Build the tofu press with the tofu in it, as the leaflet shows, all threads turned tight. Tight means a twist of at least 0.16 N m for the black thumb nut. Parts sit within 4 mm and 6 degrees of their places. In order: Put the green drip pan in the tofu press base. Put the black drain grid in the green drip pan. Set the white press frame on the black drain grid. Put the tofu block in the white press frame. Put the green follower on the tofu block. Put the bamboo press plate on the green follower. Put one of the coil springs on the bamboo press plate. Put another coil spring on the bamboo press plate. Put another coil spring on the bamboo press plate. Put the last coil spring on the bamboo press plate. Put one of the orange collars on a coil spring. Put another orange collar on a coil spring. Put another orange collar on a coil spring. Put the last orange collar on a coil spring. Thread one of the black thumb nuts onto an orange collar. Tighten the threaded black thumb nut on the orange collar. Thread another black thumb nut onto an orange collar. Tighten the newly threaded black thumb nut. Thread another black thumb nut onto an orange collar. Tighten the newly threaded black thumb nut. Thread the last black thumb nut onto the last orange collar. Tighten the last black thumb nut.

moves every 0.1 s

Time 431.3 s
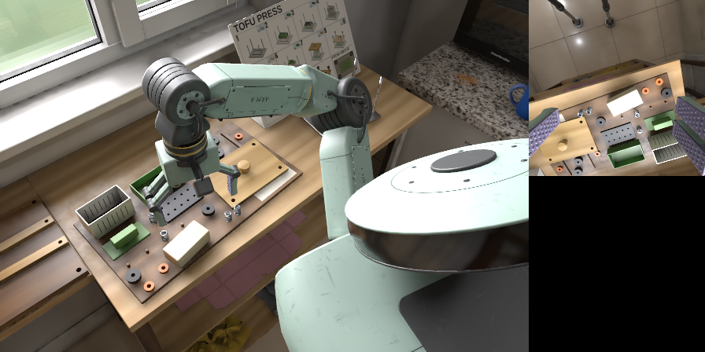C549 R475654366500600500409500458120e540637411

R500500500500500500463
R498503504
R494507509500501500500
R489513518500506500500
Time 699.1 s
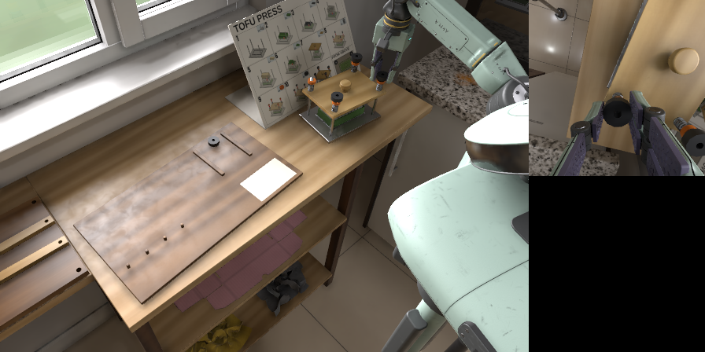C549 R584680495500600500421500562029e636650428

R500500501501550500500
R500500501501551500500
R500500501500552500500
R500500501501551500500e499494497
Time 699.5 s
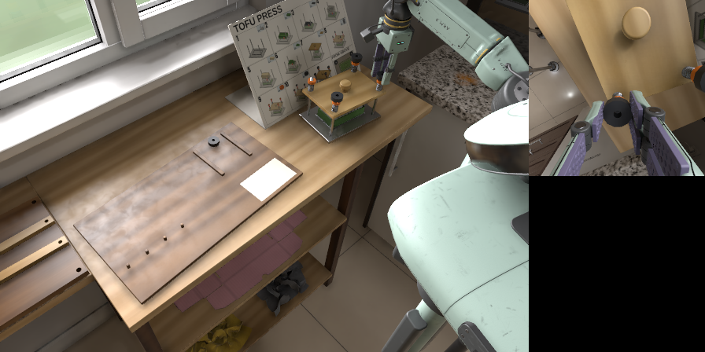C549 R584680495500600500487500599029e635645426

R500500501501551500500e500498499
R500500502500551500500
R500500502501550500500e500501501
R500500502501550500500
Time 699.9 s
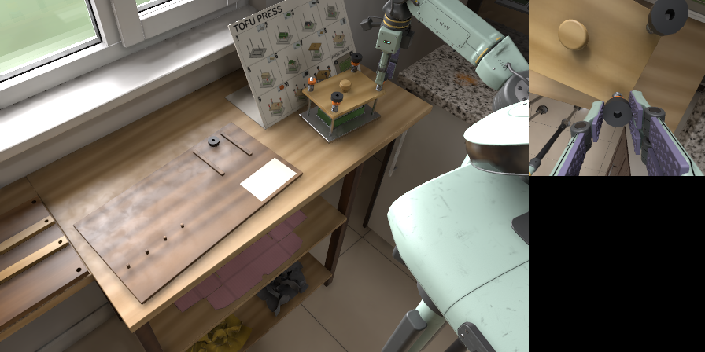C549 R584680495500600500551500586029e635644425

R500500502501551500500e500503502
R501500502501551499500
R501500502501552500500e500501501
R501500502501551500500e501502501
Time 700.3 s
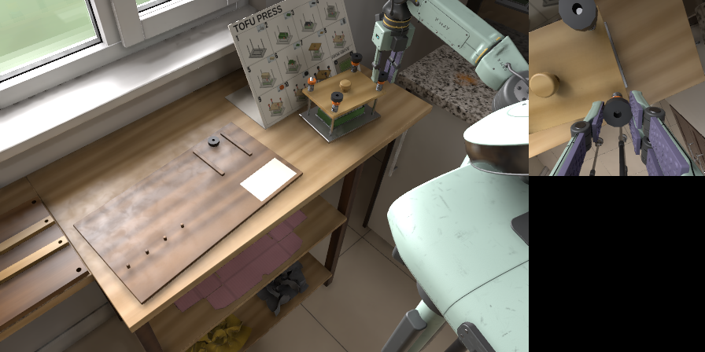C549 R584680495500600500599500516029e635644425

R501500502501552500500e501500500
R501500502501552499500e501501500
R501500502500550499500
R502500501500551500500e500499500
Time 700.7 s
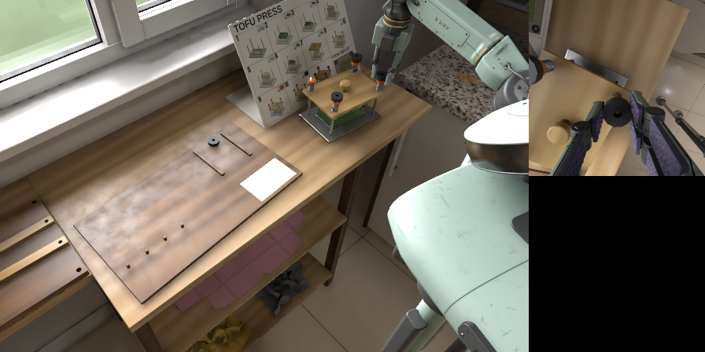C549 R584680495500600500582500442029e635644425

R502500501501551499500e501501500
R502500501500551499500e499499500
R502500501500551499500e500501500
R502500501500551499500
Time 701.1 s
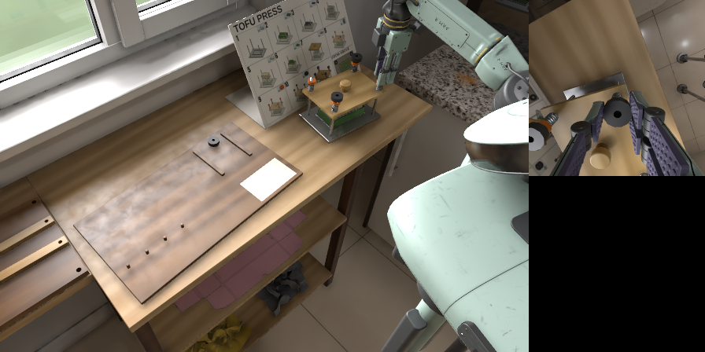C549 R584680496500600500528500404029e635644426

R502500500500549500500e501503501
R500500500500483500500e501503501
hold
R499500500500481500500
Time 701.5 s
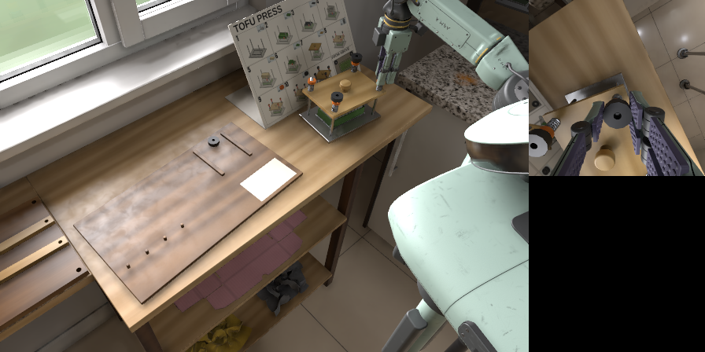C549 R584680496500600500523500403029e635644426

hold
hold
R499500500500508500492
R499500500500517500500
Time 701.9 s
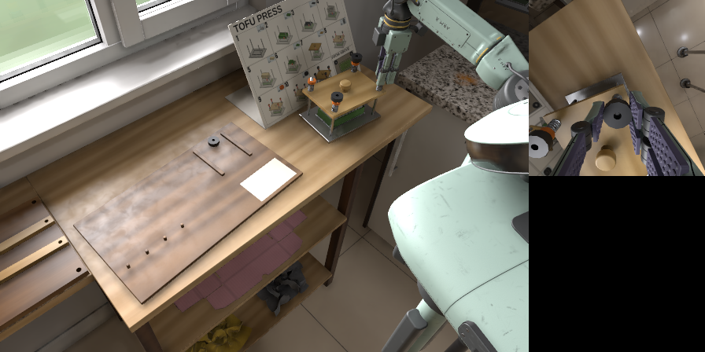C549 R584680496500600500516500401028e635644425

R499500500500519500500e500502501
R499500500500516500500e502508504
R499500500500509500500
hold
